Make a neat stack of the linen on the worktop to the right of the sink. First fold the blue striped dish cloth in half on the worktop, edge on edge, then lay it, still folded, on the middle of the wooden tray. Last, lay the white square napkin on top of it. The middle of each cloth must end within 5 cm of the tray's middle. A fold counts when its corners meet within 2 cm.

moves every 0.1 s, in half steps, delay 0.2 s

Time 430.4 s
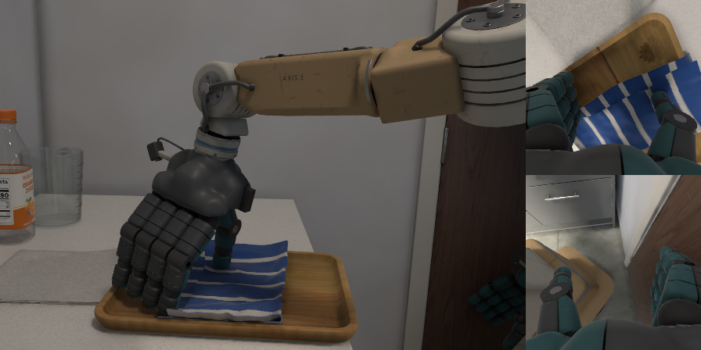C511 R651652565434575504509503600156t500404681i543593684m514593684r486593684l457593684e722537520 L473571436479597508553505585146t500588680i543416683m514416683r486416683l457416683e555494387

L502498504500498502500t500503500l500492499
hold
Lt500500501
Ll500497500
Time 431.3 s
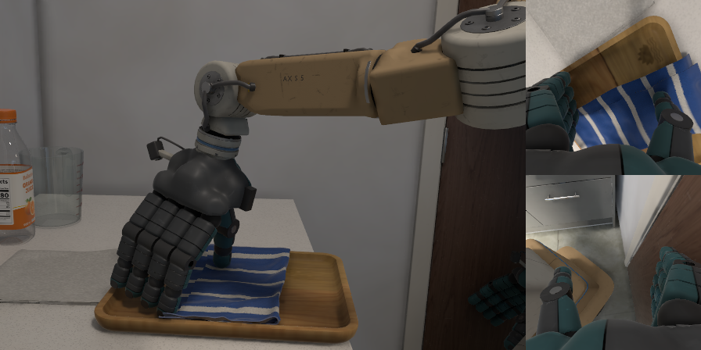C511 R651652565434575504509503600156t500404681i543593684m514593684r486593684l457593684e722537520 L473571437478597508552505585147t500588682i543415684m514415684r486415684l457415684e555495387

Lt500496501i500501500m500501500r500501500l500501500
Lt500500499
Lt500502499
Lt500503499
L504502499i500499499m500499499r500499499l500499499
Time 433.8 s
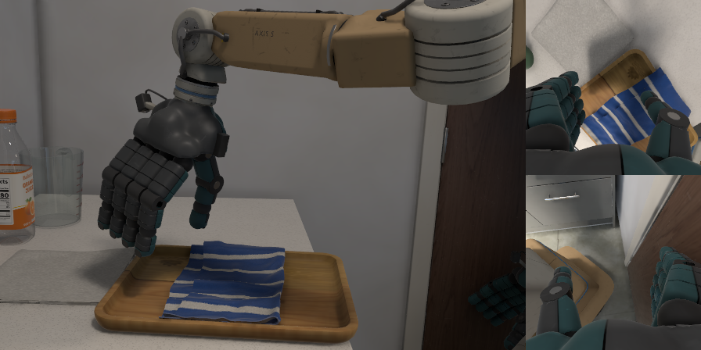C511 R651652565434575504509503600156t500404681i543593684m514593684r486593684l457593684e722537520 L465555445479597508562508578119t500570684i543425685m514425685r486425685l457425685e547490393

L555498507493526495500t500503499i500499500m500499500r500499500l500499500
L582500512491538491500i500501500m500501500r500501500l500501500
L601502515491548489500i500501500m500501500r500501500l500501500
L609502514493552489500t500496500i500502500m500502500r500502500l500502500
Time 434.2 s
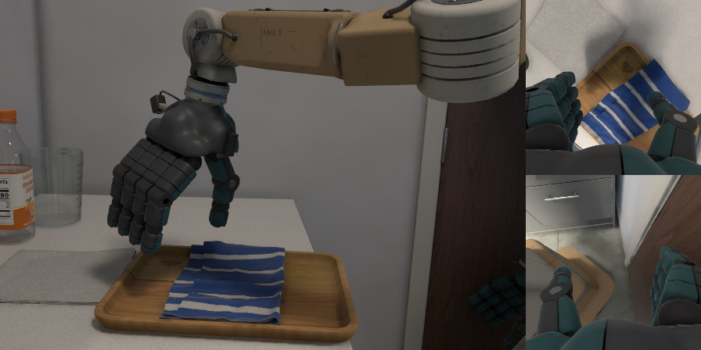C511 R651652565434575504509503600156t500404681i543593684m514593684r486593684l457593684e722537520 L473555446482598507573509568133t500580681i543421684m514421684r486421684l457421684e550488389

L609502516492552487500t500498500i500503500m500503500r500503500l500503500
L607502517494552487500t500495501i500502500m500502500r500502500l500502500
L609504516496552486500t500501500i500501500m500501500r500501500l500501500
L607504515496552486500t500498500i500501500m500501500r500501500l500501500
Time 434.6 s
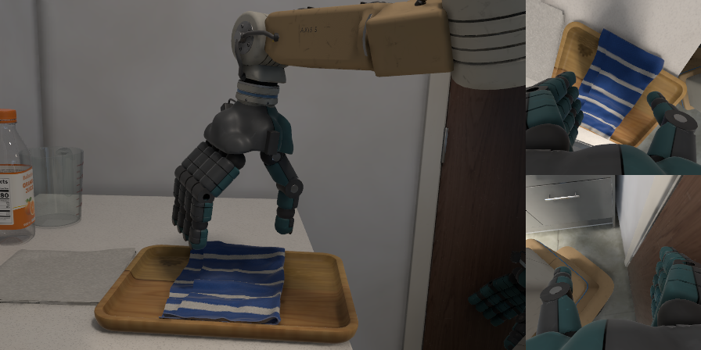C511 R651652565434575504509503600156t500404681i543593684m514593684r486593684l457593684e722537520 L496556449492600505594506534128t500578681i543424684m514424684r486424684l457424684e555485382

L601510513498546486500t500493501i500503501m500503501r500503501l500503501
L584524507499530490500t500501500i500500499m500500499r500500499l500500499
L561532502499514494500t500496500i500502500m500502500r500502500l500502500
L538528501t500503499i500500499m500500499r500500499l500500499
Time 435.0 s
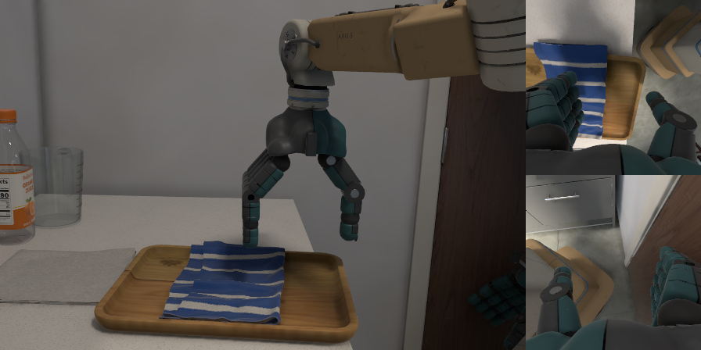C511 R651652565434575504509503600156t500404681i543593684m514593684r486593684l457593684e722537520 L519559452501600504600499498124t500575681i543426684m514426684r486426684l457426684e561489379

L522518501t500502499
L512506498
hold
hold
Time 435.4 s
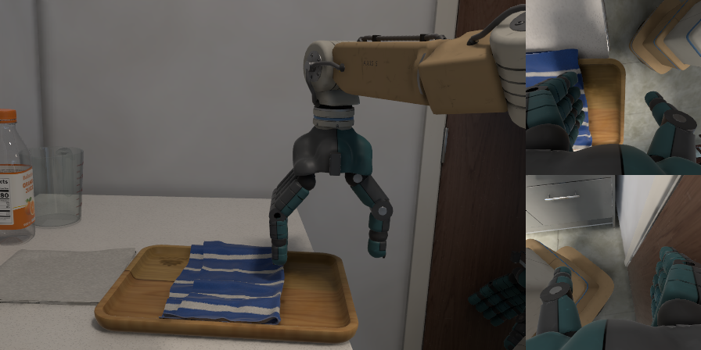C511 R651652565434575504509503600156t500404681i543593684m514593684r486593684l457593684e722537520 L526565452503600504600497494124t500576681i543426683m514426683r486426683l457426683e565495379

hold
hold
L502502502
L504508501
L504514499
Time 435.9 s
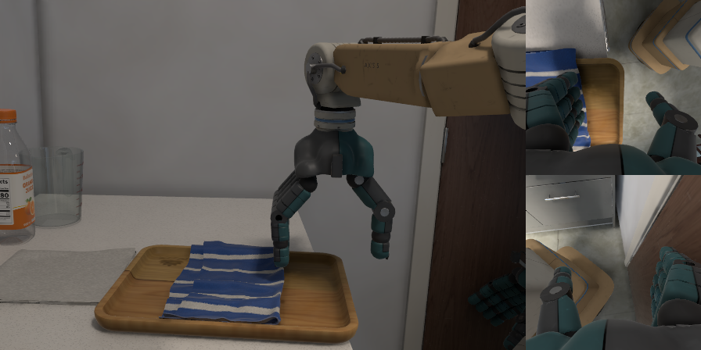C511 R651652565434575504509503600156t500404681i543593684m514593684r486593684l457593684e722537520 L526565452503600504600497494125t500577680i543426683m514426683r486426683l457426683e566495379

L506518499
L504516499
L504508501i500500501m500500501r500500501l500500501
hold
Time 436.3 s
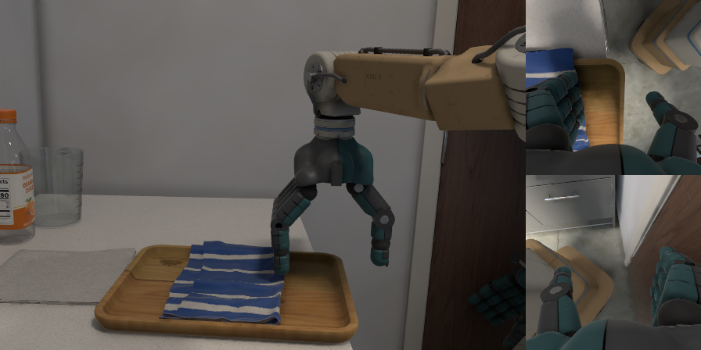C511 R651652565434575504509503600156t500404681i543593684m514593684r486593684l457593684e722537520 L527569452504600504600497494125t500577680i543426683m514426683r486426683l457426683e568500380

L502498500
hold
hold
L502498502
L500500502
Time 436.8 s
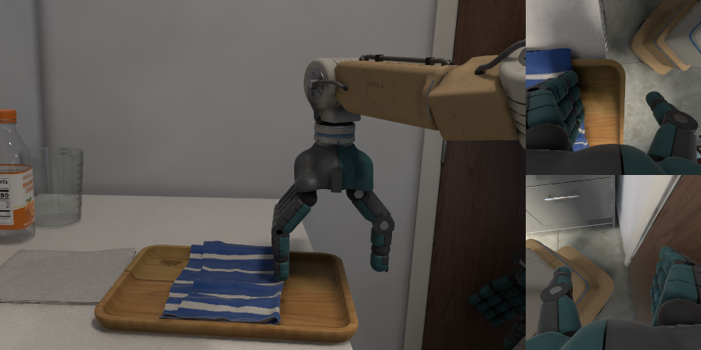C511 R651652565434575504509503600156t500404681i543593684m514593684r486593684l457593684e722537520 L526570452503600504600497494125t500577680i543426684m514426684r486426684l457426684e569501381

L498498500
L494498499
L492498501
L492498501
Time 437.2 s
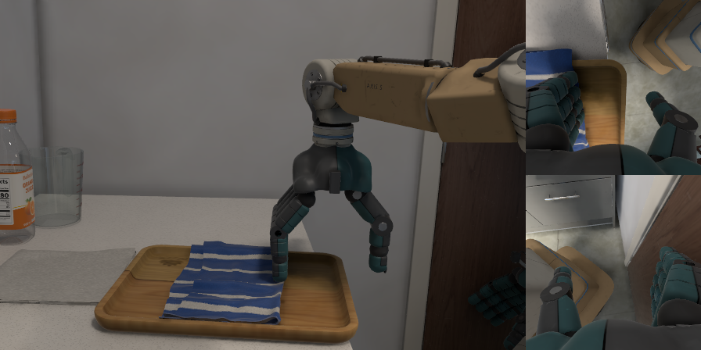C511 R651652565434575504509503600156t500404681i543593684m514593684r486593684l457593684e722537520 L525570452503600504600497494125t500577680i543426684m514426684r486426684l457426684e568501381

L492496501
L492496501
L496496501
hold
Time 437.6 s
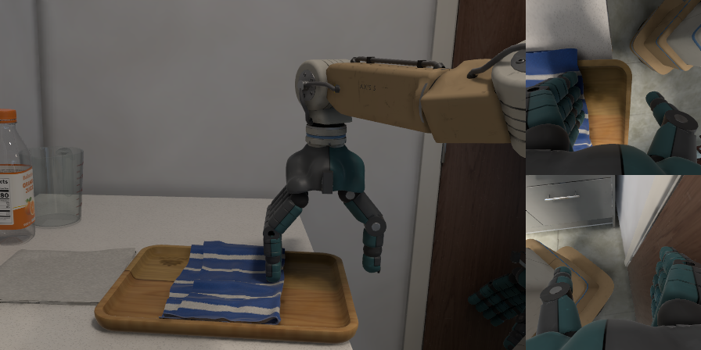C511 R651652565434575504509503600156t500404681i543593684m514593684r486593684l457593684e722537520 L523570452504600504600497494125t500577680i543426684m514426684r486426684l457426684e567502383

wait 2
L502498500
L500500500498500500500
L498500500
L496498501
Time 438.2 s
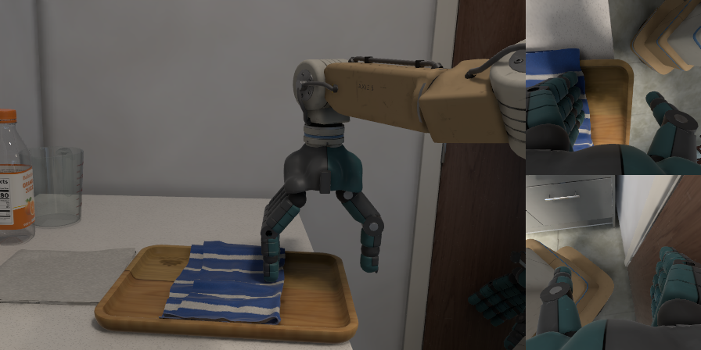C511 R651652565434575504509503600156t500404681i543593684m514593684r486593684l457593684e722537520 L522571452503600504600497494125t500577680i543426684m514426684r486426684l457426684e567502383

L494496501
hold
L500496502
hold
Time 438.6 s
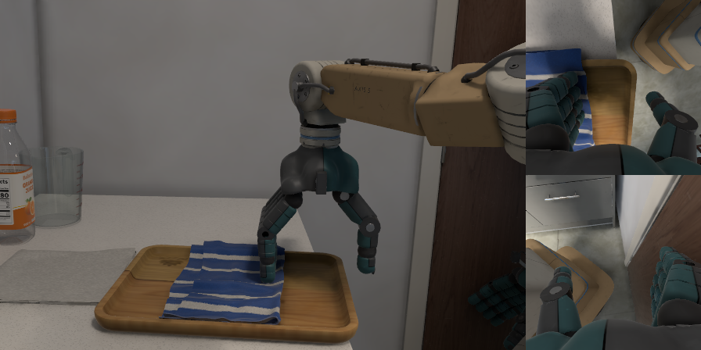C511 R651652565434575504509503600156t500404681i543593684m514593684r486593684l457593684e722537520 L521571452504600503600497494125t500577680i543426684m514426684r486426684l457426684e567503384

hold
hold
L502490500t500499500i500499500m500499500r500499500l500499500
L500482500t500495501i500501500m500501500r500501500l500501500
L496474501t500498500
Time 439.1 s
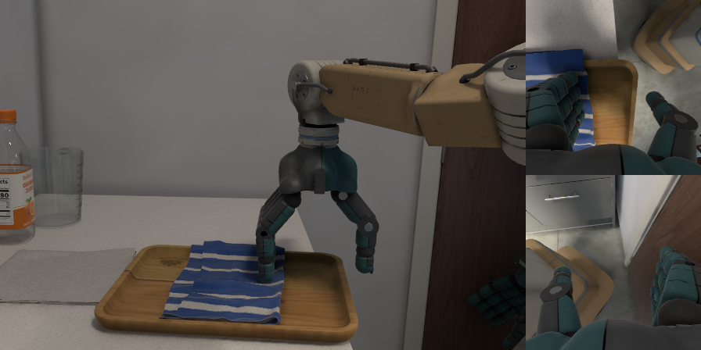C511 R651652565434575504509503600156t500404681i543593684m514593684r486593684l457593684e722537520 L521571453504600503600497494125t500577680i543426684m514426684r486426684l457426684e566503384

L492470501t500495500i500504500m500504500r500504500l500504500
L490474499500500502500
L486482498t500496500i500506500m500506500r500506500l500506500
L482490498498500502500t500496500i500504500m500504500r500504500l500504500
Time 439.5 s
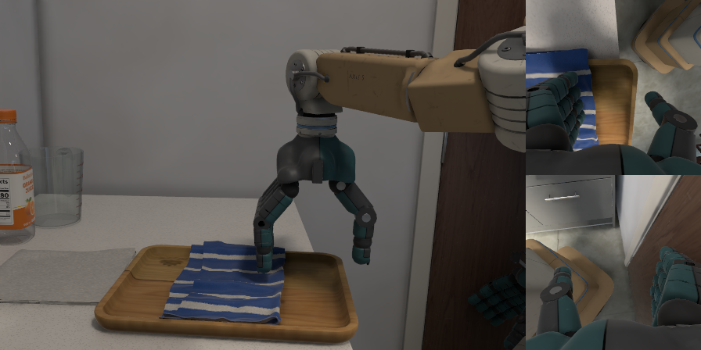C511 R651652565434575504509503600156t500404681i543593684m514593684r486593684l457593684e722537520 L519566453503600503600497494120t500573681i543428684m514428684r486428684l457428684e563497383

L480494499t500496500i500506500m500506500r500506500l500506500
L480494499498500502500t500496500
L480494499499500504500t500493500i500506500m500506500r500506500l500506500
L480494499t500496500
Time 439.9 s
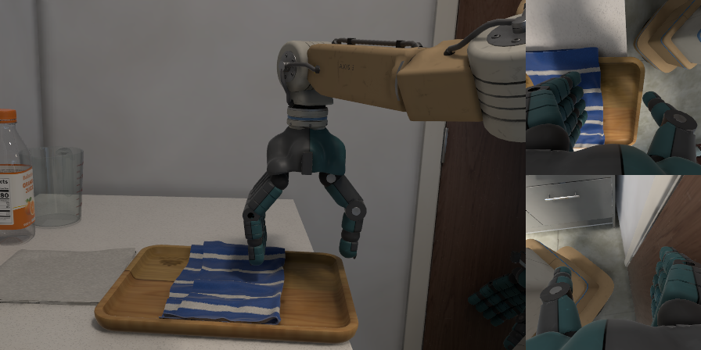C511 R651652565434575504509503600156t500404681i543593684m514593684r486593684l457593684e722537520 L514564452502600502600498494111t500570681i543433684m514433684r486433684l457433684e560497384

L478494499501500504500t500493500i500506500m500506500r500506500l500506500
L478494499t500495500
L478494499499500504500t500493500i500506500m500506500r500506500l500506500
L478496499499500504500t500495500
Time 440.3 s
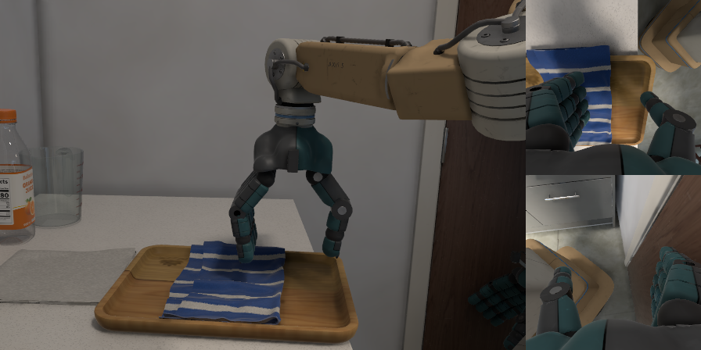C511 R651652565434575504509503600156t500404681i543593684m514593684r486593684l457593684e722537520 L509564452500600502600500494099t500564680i543439684m514439684r486439684l457439684e559497386

L480496501t500493500i500506500m500506500r500506500l500506500
L480496499501500504500t500495500
L478496499t500493500i500507500m500507500r500507500l500507500
L478498499498500502500t500495500i500505500m500505500r500505500l500505500
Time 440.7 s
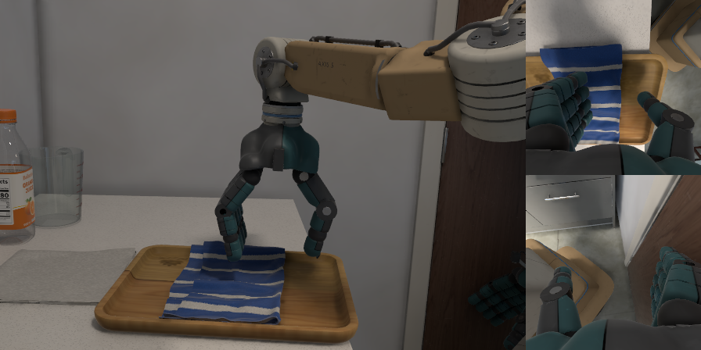C511 R651652565434575504509503600156t500404681i543593684m514593684r486593684l457593684e722537520 L503564452498600502600502494088t500559680i543445684m514445684r486445684l457445684e557498388

L478500501t500493500i500507500m500507500r500507500l500507500
L478502501t500495500
L478502503t500493500i500505500m500505500r500505500l500505500
L480502501500500502500t500495500i500505500m500505500r500505500l500505500
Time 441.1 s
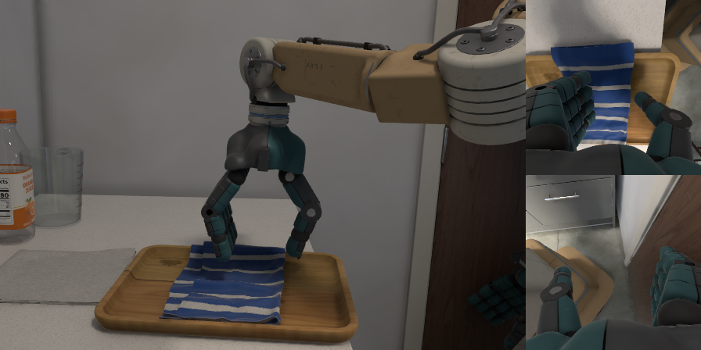C511 R651652565434575504509503600156t500404681i543593684m514593684r486593684l457593684e722537520 L498564452497600501600503494075t500553681i543452684m514452684r486452684l457452684e555500392

L480502501t500493500i500505500m500505500r500505500l500505500
L486508502t500495500i500505500m500505500r500505500l500505500
L494516501t500495500i500506500m500506500r500506500l500506500
L500514500t500495500i500506500m500506500r500506500l500506500
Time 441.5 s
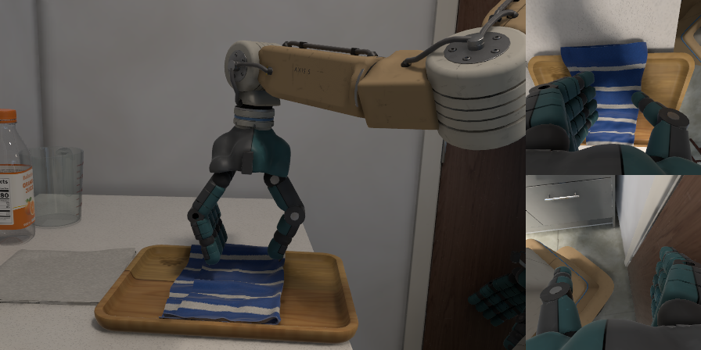C511 R651652565434575504509503600156t500404681i543593684m514593684r486593684l457593684e722537520 L492566452497600501600503494064t500547681i543457684m514457684r486457684l457457684e554502395

L504510499t500495500i500505500m500505500r500505500l500505500
Lt500495500
Lt500496499i500503499m500503499r500503499l500503499
Lt500491498i500505499m500505499r500505499l500505499
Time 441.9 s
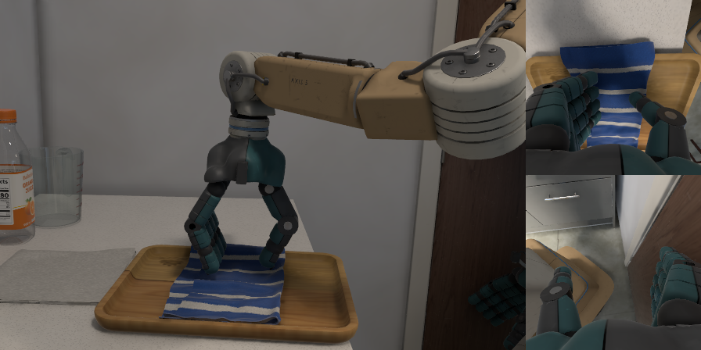C511 R651652565434575504509503600156t500404681i543593684m514593684r486593684l457593684e722537520 L492570452497600501600503494053t500542681i543463684m514463684r486463684l457463684e555504396

Lt500498500i500501500m500501500r500501500l500501500
hold
L502500502
L502504502
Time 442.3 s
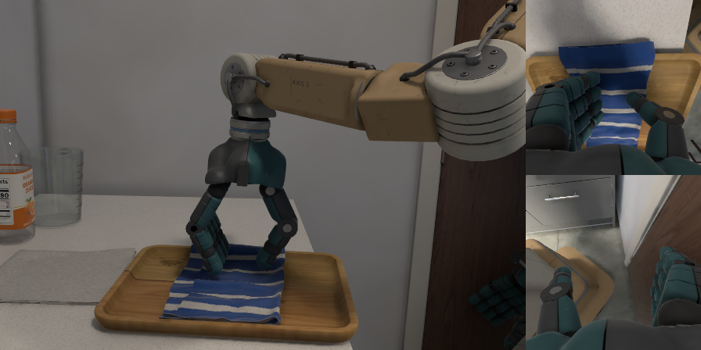C511 R651652565434575504509503600156t500404681i543593684m514593684r486593684l457593684e722537520 L492570452496600501600504494046t500538680i543466683m514466683r486466683l457466683e555504396

L504506499i500499500m500499500r500499500l500499500
L504506499
L502506500
L502496500
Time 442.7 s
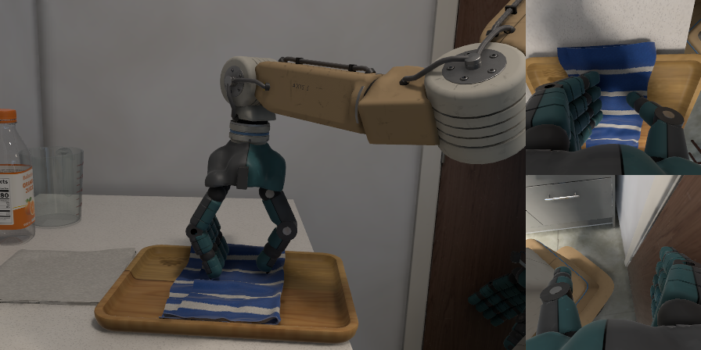C511 R651652565434575504509503600156t500404681i543593684m514593684r486593684l457593684e722537520 L492571452496600501600504494048t500539680i543465684m514465684r486465684l457465684e556505397

hold
hold
hold
hold
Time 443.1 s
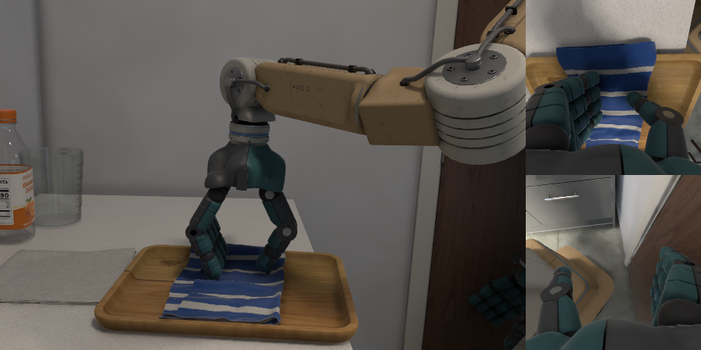C511 R651652565434575504509503600156t500404681i543593684m514593684r486593684l457593684e722537520 L492571452497600501600503494048t500539680i543465684m514465684r486465684l457465684e555505397

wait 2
L502500500
Lt500499500
L502502500
hold
L502502500
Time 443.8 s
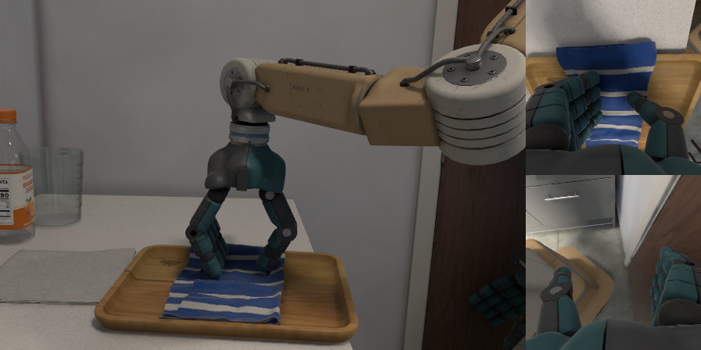C511 R651652565434575504509503600156t500404681i543593684m514593684r486593684l457593684e722537520 L492571452497600501600503494048t500539680i543465684m514465684r486465684l457465684e555505397

L504504499t500498500i500503500m500503500r500503500l500503500
Lt500495499i500503499m500503499r500503499l500503499
L508502499t500489498i500505499m500505499r500505499l500505499
L508502499501500504500t500483495i500507498m500507498r500507498l500507498
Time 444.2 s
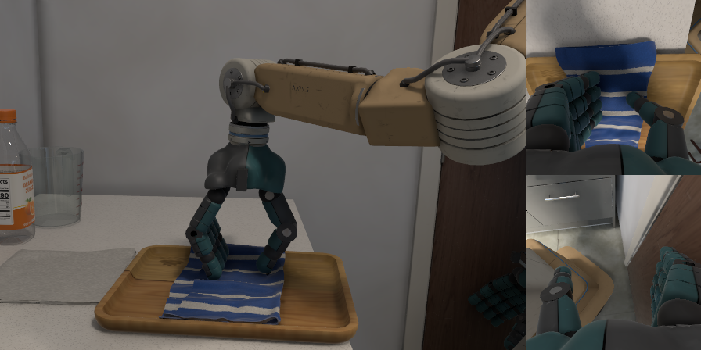C511 R651652565434575504509503600156t500404681i543593684m514593684r486593684l457593684e722537520 L492571452497600501600503494045t500538680i543466684m514466684r486466684l457466684e555505397

L508502499t500485496
L510502499t500488497i500506499m500506499r500506499l500506499
L510500501t500492499i500505500m500505500r500505500l500505500
L510500501501500504500t500494499i500505500m500505500r500505500l500505500
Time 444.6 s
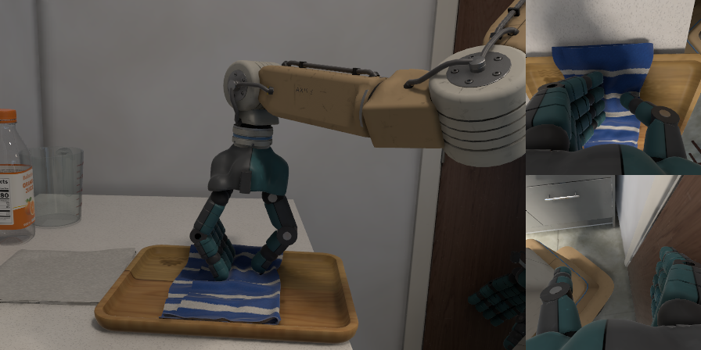C511 R651652565434575504509503600156t500404681i543593684m514593684r486593684l457593684e722537520 L493572452496600501600504494025t500523676i543473682m514473682r486473682l457473682e557505396

L510500501t500495500i500504500m500504500r500504500l500504500
L510502499t500495500i500505500m500505500r500505500l500505500
L508502499t500495500
L510502499500500500500t500495500i500504500m500504500r500504500l500504500
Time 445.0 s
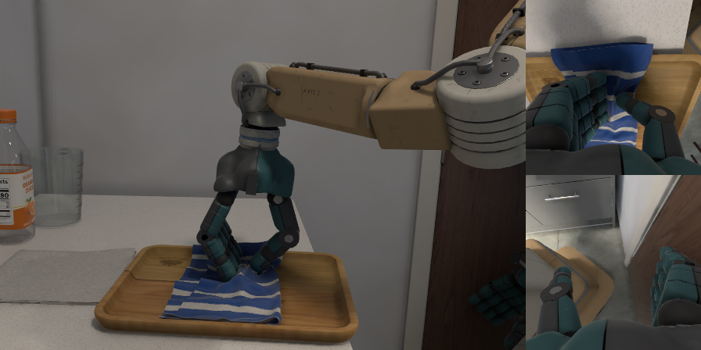C511 R651652565434575504509503600156t500404681i543593684m514593684r486593684l457593684e722537520 L495572452494600501600506494013t500517676i543478682m514478682r486478682l457478682e558506394

L510502499i500504500m500504500r500504500l500504500
L510504501500500500500t500496499i500504499m500504499r500504499l500504499
L510504499t500496499i500504499m500504499r500504499l500504499
L512504498502498500500i500504500m500504500r500504500l500504500
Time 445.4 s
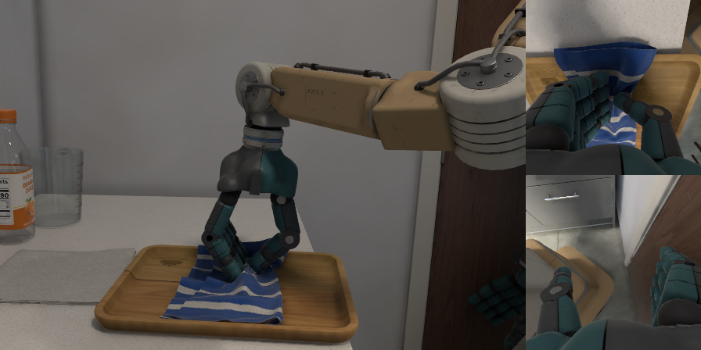C511 R651652565434575504509503600156t500404681i543593684m514593684r486593684l457593684e722537520 L496573452493600501600507493004t500513675i543483682m514483682r486483682l457483682e559506394

L512502498t500497500
L510504499500500500500t500497500i500503500m500503500r500503500l500503500
L508504499500500500500t500496500i500503500m500503500r500503500l500503500
Lt500496499i500503499m500503499r500503499l500503499
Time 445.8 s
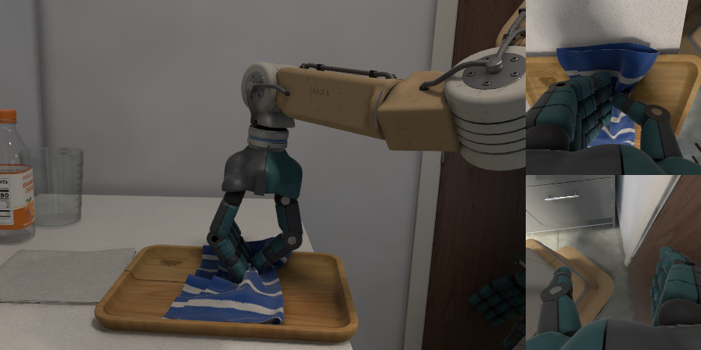C511 R651652565434575504509503600156t500404681i543593684m514593684r486593684l457593684e722537520 L497573452491600501599509494000t500511675i543485682m514485682r486485682l457485682e560506393

L506504499t500496499i500504499m500504499r500504499l500504499
Lt500496499
hold
Lt500496499i500503500m500503500r500503500l500503500
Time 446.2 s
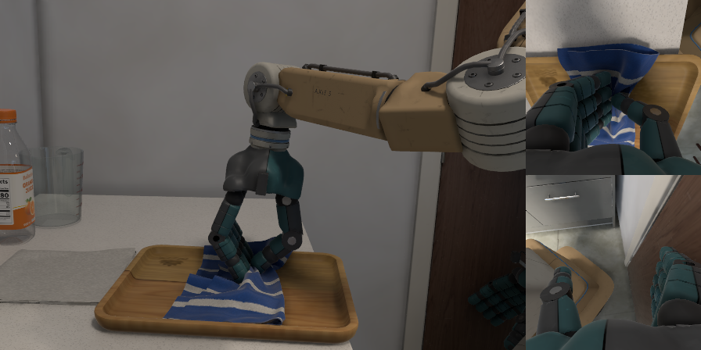C511 R651652565434575504509503600156t500404681i543593684m514593684r486593684l457593684e722537520 L497573452491600501599509494000t500509675i543487682m514487682r486487682l457487682e560506393

hold
hold
L506500499t500497499
L506494499t500498500
L504488499t500499500
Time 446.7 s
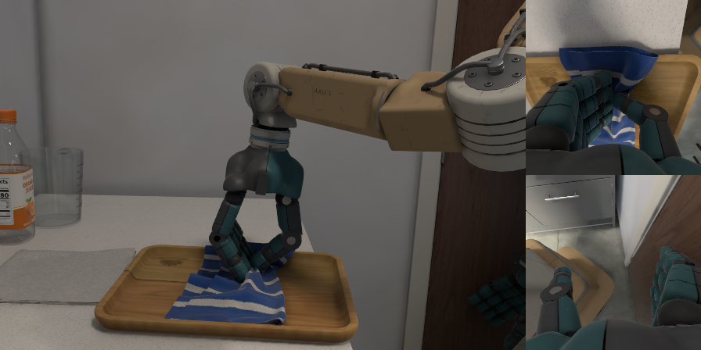C511 R651652565434575504509503600156t500404681i543593684m514593684r486593684l457593684e722537520 L497572452491600501599509494000t500509676i543487682m514487682r486487682l457487682e560506393

L500482500
L494482501t500499500
L490486501
L488492502
